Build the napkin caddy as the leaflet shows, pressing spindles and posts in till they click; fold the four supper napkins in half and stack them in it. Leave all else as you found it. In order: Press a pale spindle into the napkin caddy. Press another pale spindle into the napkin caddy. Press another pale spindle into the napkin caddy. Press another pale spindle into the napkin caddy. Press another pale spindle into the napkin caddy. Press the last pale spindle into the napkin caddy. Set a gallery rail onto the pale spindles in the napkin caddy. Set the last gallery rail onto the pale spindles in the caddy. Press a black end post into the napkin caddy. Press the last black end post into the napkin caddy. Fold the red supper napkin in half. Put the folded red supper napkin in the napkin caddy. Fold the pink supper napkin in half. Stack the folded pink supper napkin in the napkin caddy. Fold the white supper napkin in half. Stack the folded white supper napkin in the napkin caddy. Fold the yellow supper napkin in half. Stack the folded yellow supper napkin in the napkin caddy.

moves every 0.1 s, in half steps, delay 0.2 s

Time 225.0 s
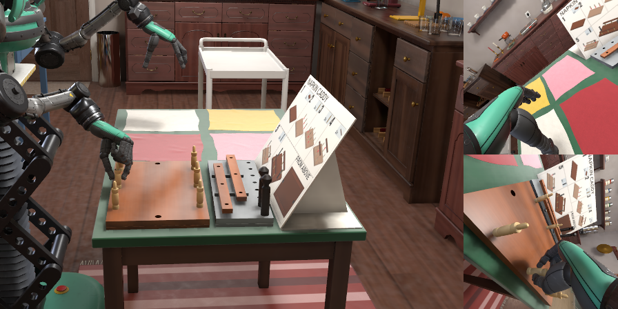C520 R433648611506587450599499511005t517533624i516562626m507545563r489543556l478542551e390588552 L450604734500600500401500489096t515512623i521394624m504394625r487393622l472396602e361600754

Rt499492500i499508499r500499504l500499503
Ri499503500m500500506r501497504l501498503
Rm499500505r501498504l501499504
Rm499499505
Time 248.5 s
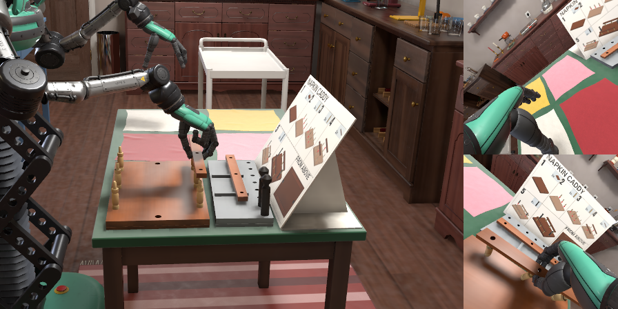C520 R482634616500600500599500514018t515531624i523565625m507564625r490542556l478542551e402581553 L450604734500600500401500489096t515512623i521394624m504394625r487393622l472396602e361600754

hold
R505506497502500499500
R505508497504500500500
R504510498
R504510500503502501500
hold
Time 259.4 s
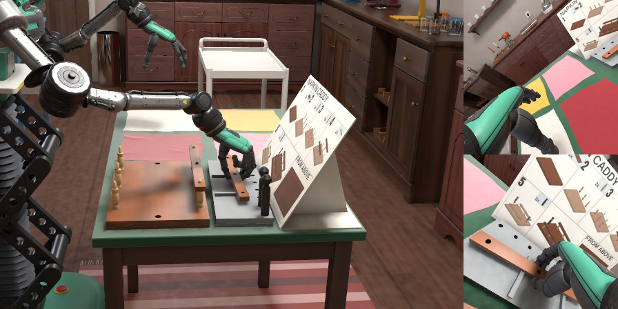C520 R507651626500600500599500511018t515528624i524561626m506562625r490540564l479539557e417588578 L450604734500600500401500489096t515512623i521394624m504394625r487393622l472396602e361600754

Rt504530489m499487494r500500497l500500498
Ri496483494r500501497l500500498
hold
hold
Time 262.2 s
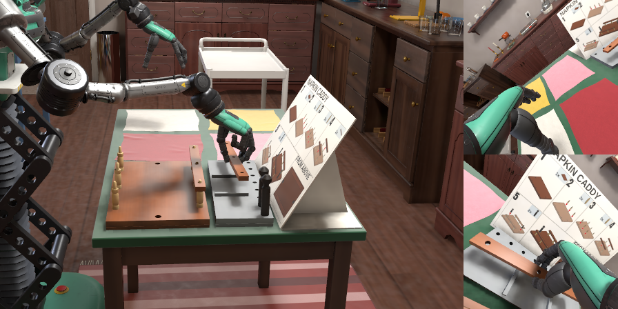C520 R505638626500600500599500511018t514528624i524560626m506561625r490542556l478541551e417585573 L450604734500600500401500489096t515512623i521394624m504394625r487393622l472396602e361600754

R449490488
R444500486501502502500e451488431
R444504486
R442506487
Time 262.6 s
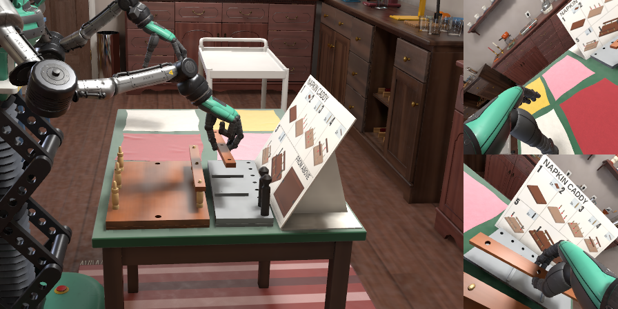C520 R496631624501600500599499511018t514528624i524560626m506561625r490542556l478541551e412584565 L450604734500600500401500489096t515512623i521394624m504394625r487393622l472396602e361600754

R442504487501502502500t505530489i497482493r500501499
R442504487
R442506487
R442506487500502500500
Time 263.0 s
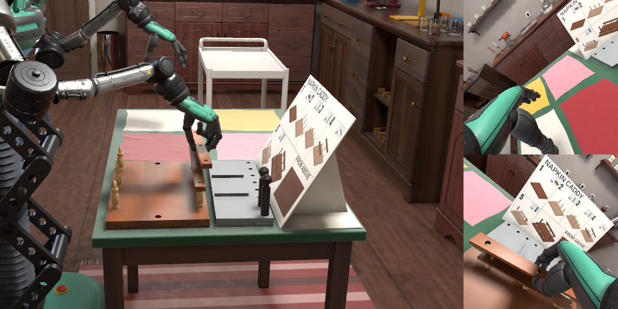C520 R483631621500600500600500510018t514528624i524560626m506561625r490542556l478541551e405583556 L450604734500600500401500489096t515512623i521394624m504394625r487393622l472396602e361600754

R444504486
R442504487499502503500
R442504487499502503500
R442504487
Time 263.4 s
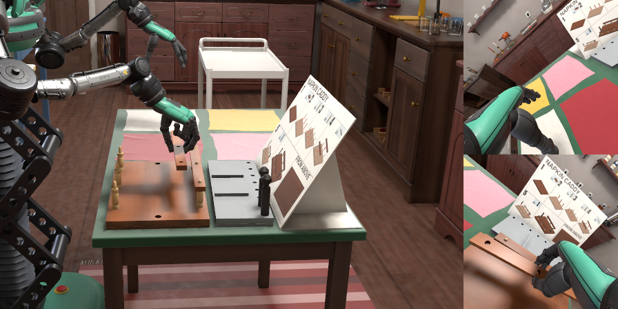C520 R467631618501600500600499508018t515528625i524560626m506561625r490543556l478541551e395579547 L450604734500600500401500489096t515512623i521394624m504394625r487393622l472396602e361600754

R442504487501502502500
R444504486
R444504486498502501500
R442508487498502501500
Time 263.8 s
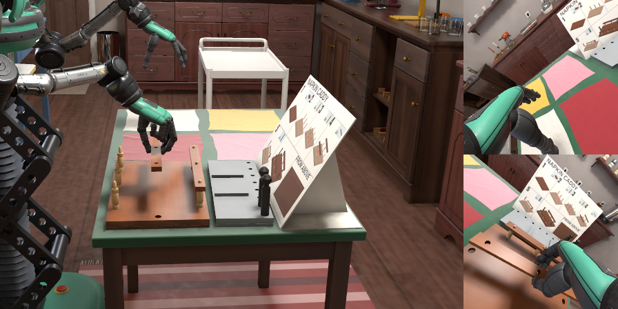C520 R455631615500600500600500507018t515528625i524560626m506561625r490543556l478541551e390574542 L450604734500600500401500489096t515512623i521394624m504394625r487393622l472396602e361600754

R444512488
R452514489
R461516490
R479514495
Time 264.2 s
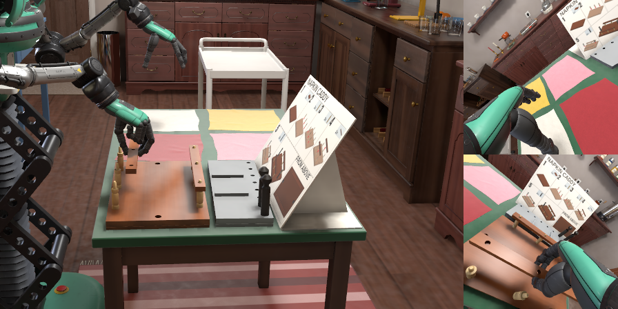C520 R442632612500600500600500506018t515528625i524560626m506561625r490543556l478541551e384566536 L450604734500600500401500489096t515512623i521394624m504394625r487393622l472396602e361600754

Rt505531488m500488495
hold
hold
R504506500 L504500500
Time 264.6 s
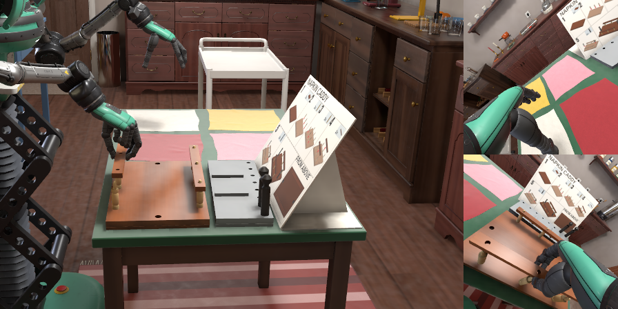C520 R436633611500600500600500506018t515528624i525560626m506562625r490543556l478541551e382563534 L450604734500600500401500489096t515512623i521394624m504394625r487393622l472396602e361600754

Re495466491 L504492500e472486507
R504506500e493462495 L504482500e471474508
Re487462496 L504474500e470466506
Re485464497 L504474500500500500500e469464505
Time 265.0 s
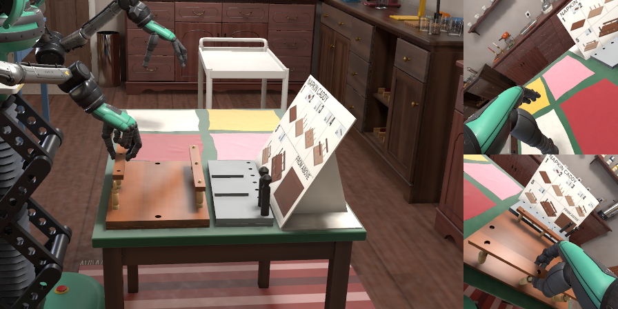C520 R436634611500600500600500506018t515528624i525560626m507562625r490543556l478541551e382562534 L450603734500600500401500489096t515512623i521394624m504394625r487393622l472396602e361599755

Re485464497 L504474500e469464505
R504504500e487464496 L504478500e470470506
R503502501e487468493 L504488500e470478506
Le471488506
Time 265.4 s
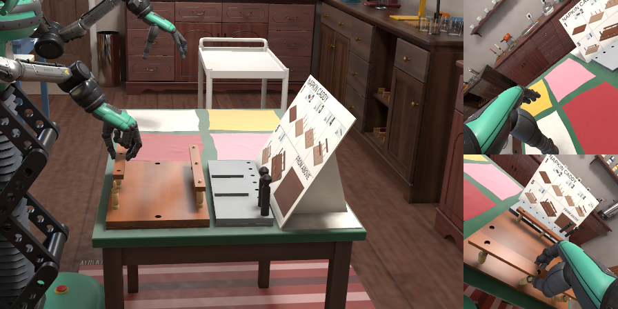C520 R436634610500600500600500506018t515528624i525560626m507562625r490543556l478541551e381559536 L450595734501600500401501489096t515512623i521394624m504394625r487393622l472396602e360590756

R504504500
hold
hold
L504500500
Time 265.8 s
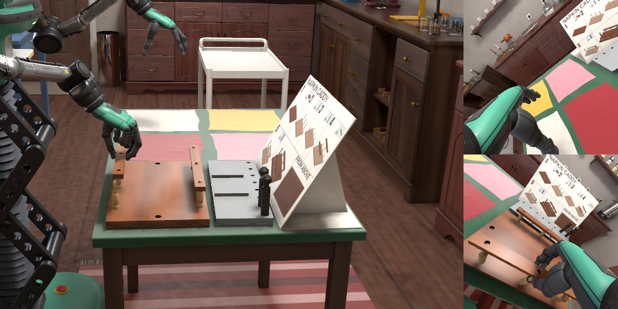C520 R436634611500600500600500506018t515528624i525560626m507562625r490543556l478541551e381559537 L450594734500600500401500489096t515512623i521394624m504394625r487393622l472396602e360588756

hold
R497504499
R492504497500502500500t506530488i496481492
R492504497
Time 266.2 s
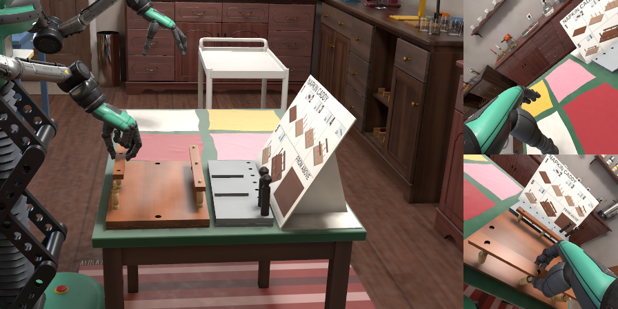C520 R436634610500600500600500506018t515528624i525560626m507562625r490543556l478541551e381559537 L449594734500600500401501489096t515512623i521394624m504394625r487393622l472396602e360588756

hold
hold
hold
hold
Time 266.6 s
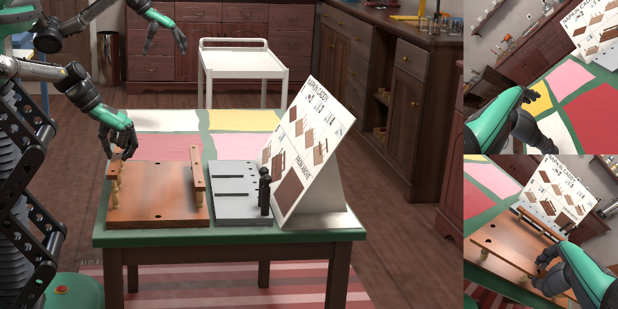C520 R434634610500600500600500505018t516528624i525560626m507561625r490543556l478541551e380558536 L449594734501600500401501489096t515512623i521394624m504394625r487393622l472396602e360588756

hold
R504504500500498500500
R504506500
R504508498501498502500
R504508498503496501500
hold
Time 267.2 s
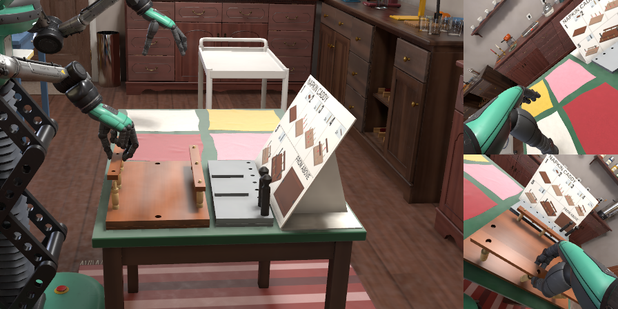C520 R434634610500600501600500506018t516528624i525560626m507561625r490543556l478541551e380557536 L449594734501600500401501489096t515512623i521394624m504394625r487393622l472396602e360588756

R504506500
R504506500
R504504500500498500500
hold
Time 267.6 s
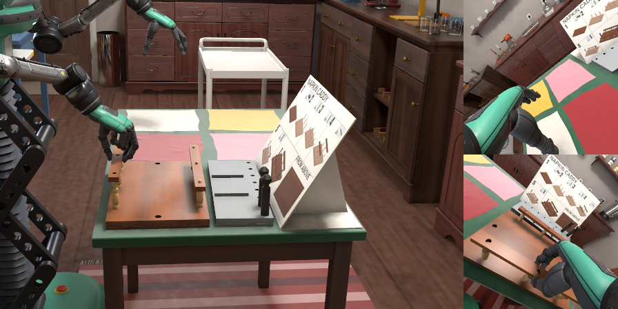C520 R434635610500600502600500508018t516528624i525560626m507561625r490543556l478541551e380556536 L449594734501600500401501489096t515512623i521394624m504394625r487393622l472396602e360588756

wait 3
Rt504530489
R504506500
hold
R504508500
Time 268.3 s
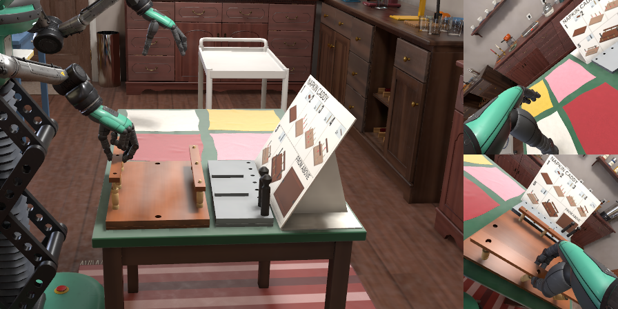C520 R434635610500600502600500509018t516528624i525560626m507561625r490543556l478541551e380556535 L449594734501600500401501489096t515512623i521394624m504394625r487393622l472396602e360588756

R504510500
R502510499
R502510499
R504512500
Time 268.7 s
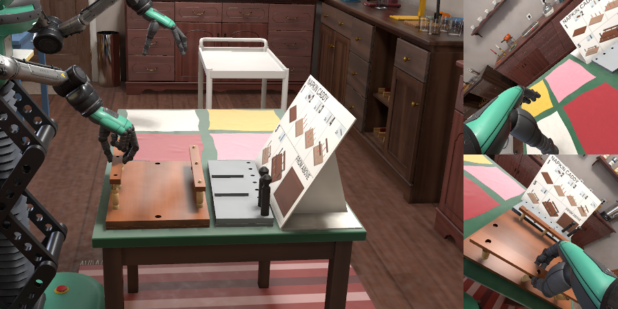C520 R434636610500600502600500509018t516528624i525560626m507561625r490543556l478541551e380557536 L449594734501600500401501489096t515512623i521394624m504394625r487393622l472396602e360588756

R504512500
R504510500
R504510500500502500500
R503512501
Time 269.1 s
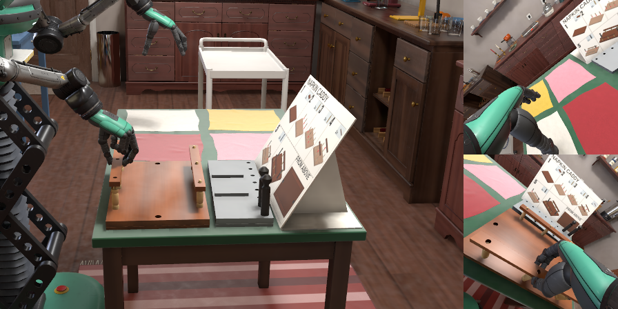C520 R434637610500600502600500509018t516528624i525560626m507561625r490543556l478541551e379557536 L449594734501600500401501489096t515512623i521394624m504394625r487393622l472396602e360588756

R503512501
R504510500
R504510498
R504512498
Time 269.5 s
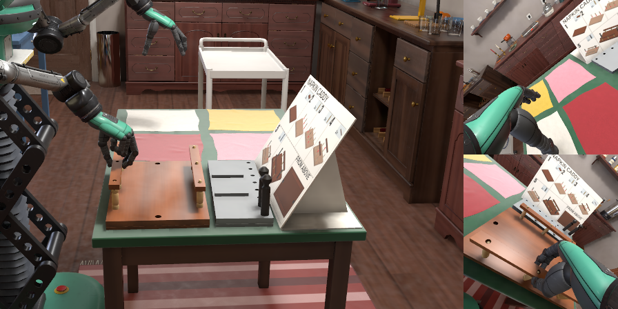C520 R434639610500600502600500508018t516528624i525560626m507561625r490543556l478541551e379558536 L449594734501600500401501489096t515512623i521394624m504394625r487393622l472396602e360588756

R504512500
R503510501
R503508501
R504508500
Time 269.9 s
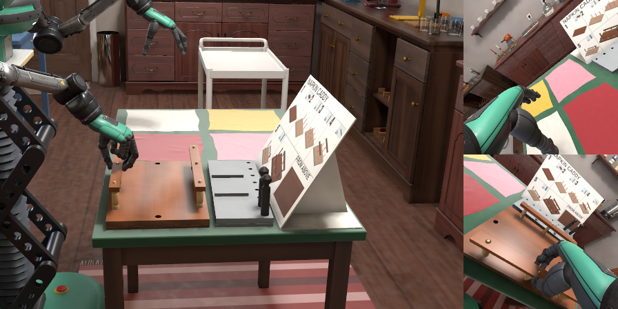C520 R434640610500600503600500508018t516528624i525560626m507561625r490543556l478541551e379559537 L449594734501600500401501489096t515512623i521394624m504394625r487393622l472396602e360588756

hold
hold
hold
R504508500
R504510500
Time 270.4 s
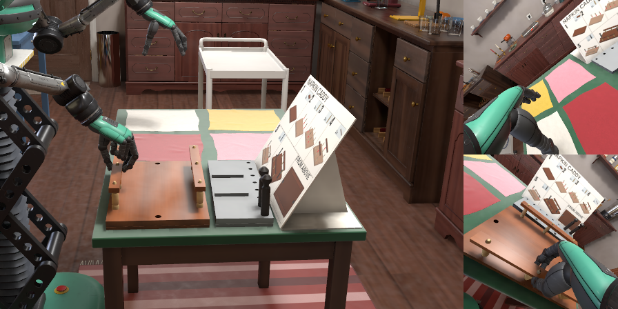C520 R434641610500600503600500508018t516528624i525560626m507561625r490543556l478541551e379560537 L449594734501600500401501489096t515512623i521394624m504394625r487393622l472396602e360588756

R502514499
hold
R502514499
hold
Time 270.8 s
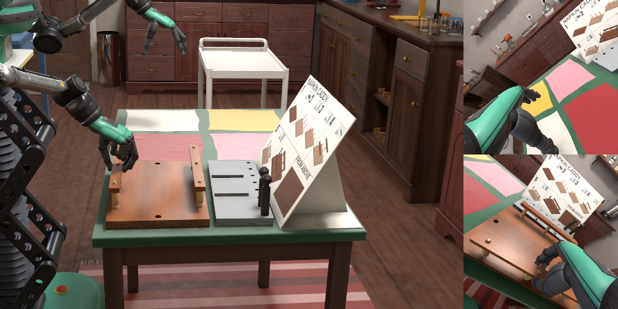C520 R434641610501600503600499508018t516527624i525560626m507561625r490543556l478541551e379560537 L449594734501600500401501489096t515512623i521394624m504394625r487393622l472396602e360588756

hold
hold
R504516498
Rt503531489m499490496
R502514499
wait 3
R504508500t502516496i498491497m500495498
R504510498t501500500i500499500m500499500
Rt500499500i500501500m500501500
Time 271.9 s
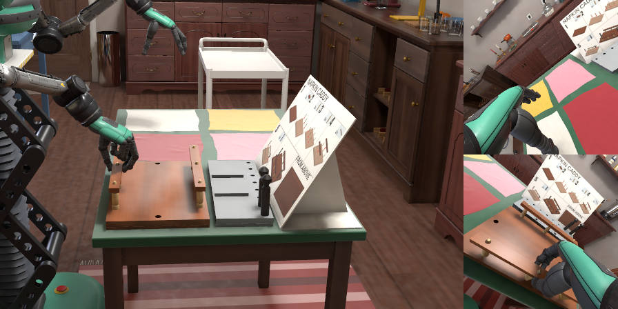C520 R434641610501600503600499508018t515527625i524559626m506561625r490543556l478541551e379560537 L449594734501600500401501489096t515512623i521394624m504394625r487393622l472396602e360588756

R502510499t500499500i500502500m500502500
Rt500499500i500502500m500502500
Rt500498500i500502500m500503500
Rt500494499i499511499m500508500r500499504l500500502
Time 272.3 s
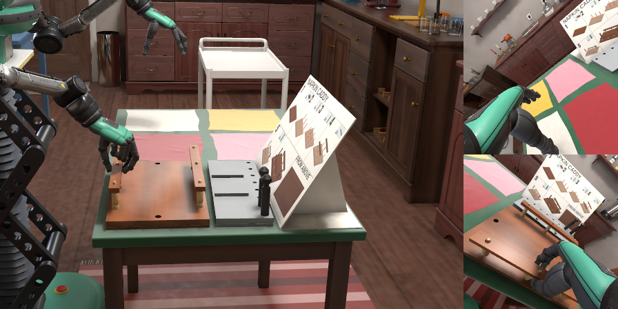C520 R434642610500600503600500508023t515524625i525562626m506563625r490543556l478541551e379560537 L450594734501600500401501489096t515512623i521394624m504394625r487393622l472396602e360588756

Ri499511499m500509500r500499503l500499503
Rt500498500r500498506l501498506
Ri500503500r500499504
R504496500m500501500l500500503
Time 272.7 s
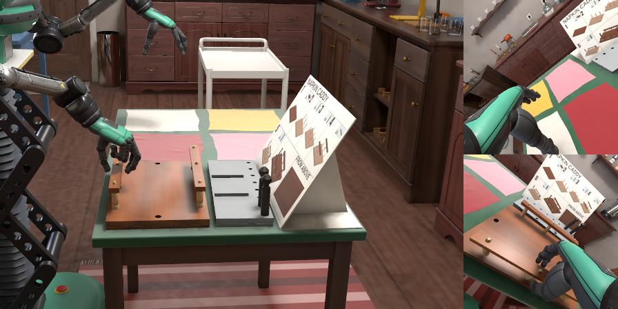C520 R434642610500600502600500508038t515519624i524573625m506572625r490541560l478540554e379560537 L449594734501600500401501489096t515512623i521394624m504394625r487393622l472396602e360588756

R504484500r500500502l500500502
R511468499498498501500r500500502
R521452496r500500502
R538452487498498501500r500500502l501500501
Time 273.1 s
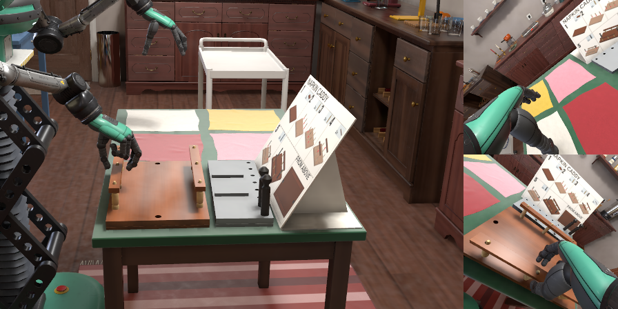C520 R434639610500600502600500508038t515520625i524574626m506573625r490541563l478540558e379559536 L449594734501600500401501489096t515512623i521394624m504394625r487393622l472396602e360588756

R561464478
R578474472
R583478469r500500501
R585480468498500501500
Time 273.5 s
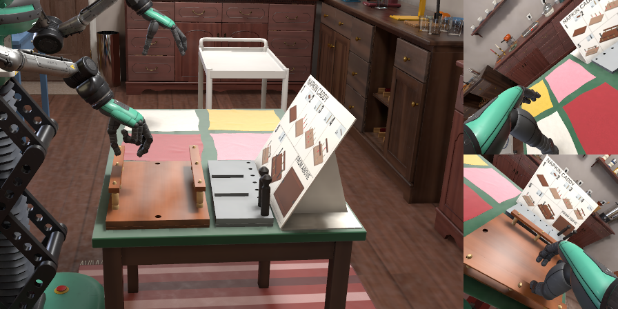C520 R443629606500600502600500510038t515520625i524574626m506573625r490541565l479539559e381553535 L449594734501600500401501489096t515512623i521394624m504394625r487393622l472396602e360588756

R586478470497498499500
R583478469
R585478468
R585480468
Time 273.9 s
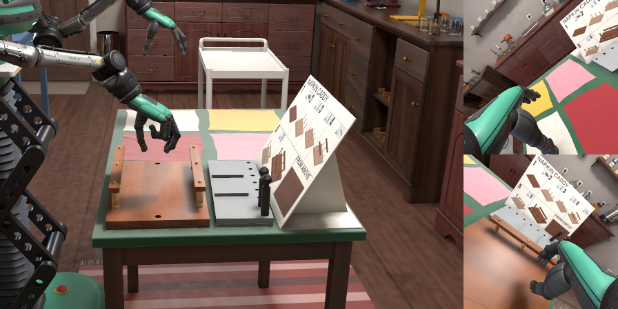C520 R460624600499600501599501511038t515520625i524574626m506573625r490541566l479539559e385554536 L449594734501600500401501489096t515512623i521394624m504394625r487393622l472396602e360588756

R584480466
R584480466
R585482468499500498500
R587486469
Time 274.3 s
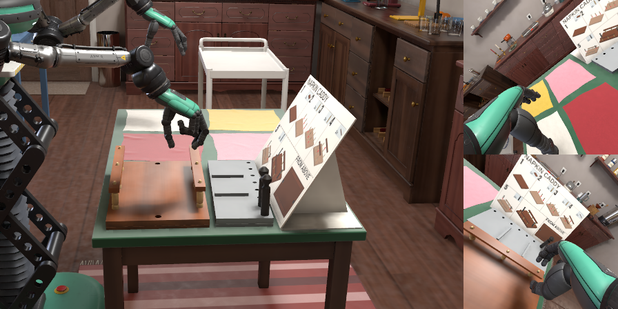C520 R479618593499600501599501511038t515520625i524574626m506573625r490541566l479539559e393558540 L449594734501600500401501489096t515512623i521394624m504394625r487393622l472396602e360588756

R589492468
R589496468
R590498470
R590498470e527490513
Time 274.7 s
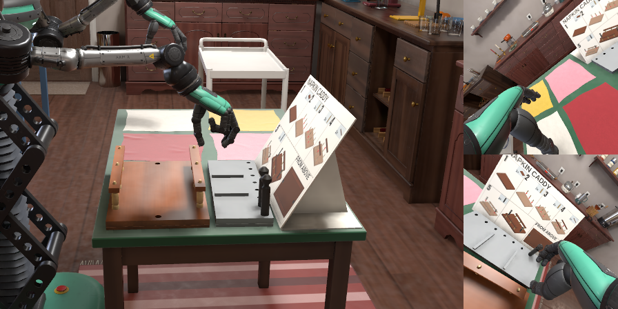C520 R497615587499600500599501512038t515520625i524574626m506573625r490541566l479539559e402562548 L449594734501600500401501489096t515512623i521394624m504394625r487393622l472396602e360588756

R590498470
R587498469
R580502473
R567502477
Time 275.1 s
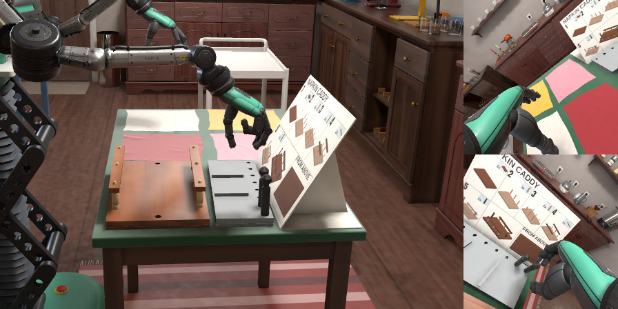C520 R514614581499600501599501512038t515520625i524574626m506573625r490541566l479539559e414562559 L449594734501600500401501489096t515512623i521394624m504394625r487393622l472396602e360588756

R549504482
R533504486
hold
R513506495499502498500
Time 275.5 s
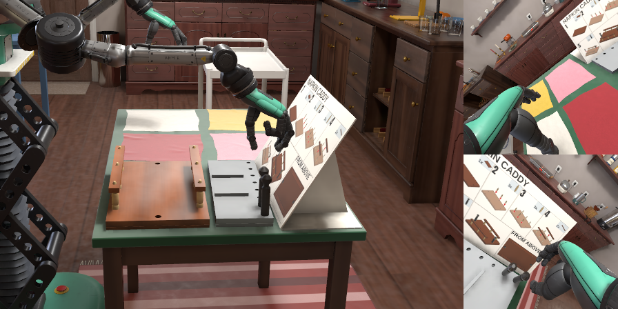C520 R523614578499600500599501512038t515520625i524574626m506573625r490541566l479539559e421561566 L450594734501600500401501489096t515512623i521394624m504394625r487393622l472396602e360588756

hold
R512506496
Rt500499500i500501500
Rt499493501i498509502m499490495
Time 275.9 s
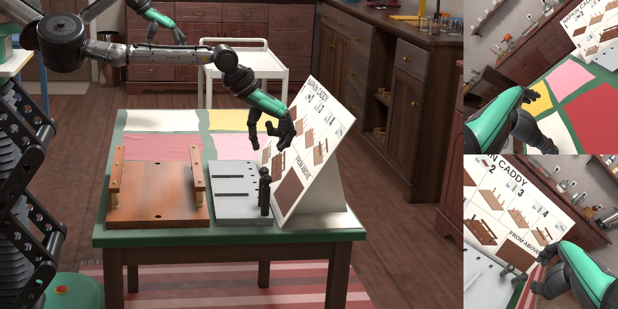C520 R523614578500600500599500511038t515520625i524574626m506573625r490541566l479539559e422560567 L449594734501600500401501489096t515512623i521394624m504394625r487393622l472396602e360588756

Rt500481501i496521501m499475477
Rt500473499i494526499m499474462
Rt501476497i497520497m498486461
Rt500485497i497513497m500494476
Ri498504498m501498492
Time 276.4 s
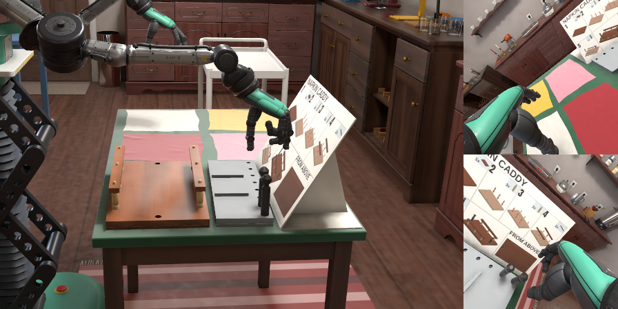C520 R523614578500600500599500511053t515502626i522593627m505549602r490541566l479539559e422560567 L449594734501600500401501489096t515512623i521394624m504394625r487393622l472396602e360588756

Ri496504498m501499494
hold
hold
hold
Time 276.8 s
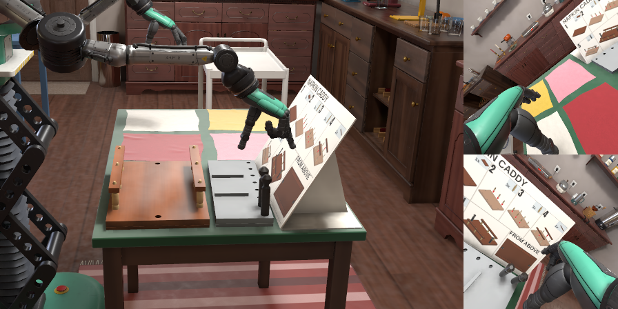C520 R523614578500600500599500511070t515487623i517602625m506543578r490541566l479539559e422560567 L449594734501600500401501489096t515512623i521394624m504394625r487393622l472396602e360588756

R512512496e469512462 L504508500
R512526496e470538468 L504524500e475516508
R512544496e469564473 L507540501e476532510
R513550495e469576473 L507548501499500503500e476540510
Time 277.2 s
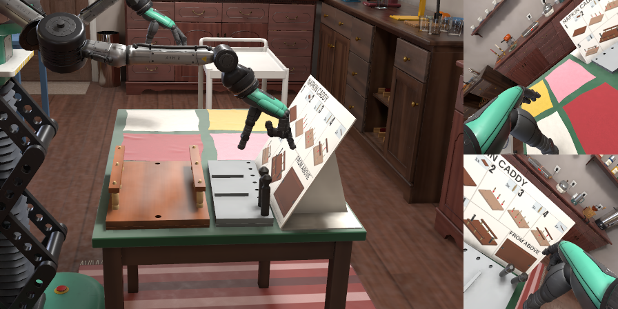C520 R523614578500600500599500511070t515487623i515602625m506544574r490541566l479539559e421561567 L449594734501600500401501489096t515512623i521394624m504394625r487393622l472396602e360589756

R513542495e470572472 L507540501e479540511
R511528495e470560472 L504526500500500500500e476530510
R510510497e471538474 Le473512509
Re471516474
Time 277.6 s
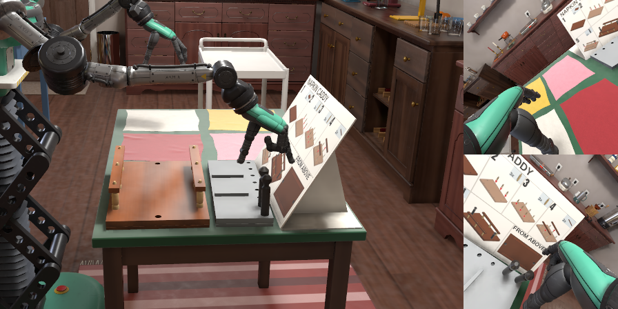C520 R524623578500600500599500511070t515487623i515602625m506544574r490541566l479539559e421574569 L450603734499600500401499489096t515512623i521394624m504394625r487393622l472396602e360596757

hold
hold
hold
Rt500504501i500496500
